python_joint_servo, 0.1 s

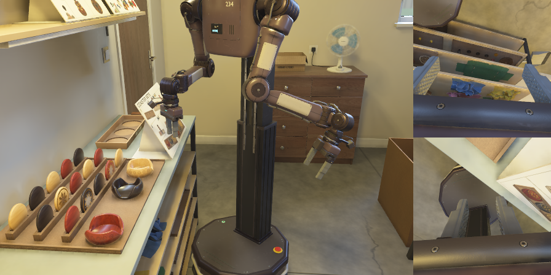R joints -23 10 -20 116 8 -92 24, 310 -141 144, 0 0 -100, -16 -99 0, 36. L joints 25 -7 137 94 -50 -103 -123, 86 412 69, 35 -29 -89, 64 77 0, 110. Torso joints 944. Base. Camera 1253 969 696, -67 -64 -37, -69 73 -2
right.servo_j([-0.398, 0.166, -0.355, 2.026, 0.144, -1.599, 0.412])
right.gripper.move(0.036)
left.servo_j([0.441, -0.118, 2.385, 1.642, -0.867, -1.800, -2.148])
left.gripper.move(0.110)
torso.move(0.944)
base.move(0.000, 0.000, 0.000)

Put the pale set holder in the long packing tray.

right.servo_j([-0.248, 0.104, -0.346, 1.893, 0.198, -1.620, 0.494])
left.servo_j([0.441, -0.118, 2.386, 1.642, -0.867, -1.800, -2.150])
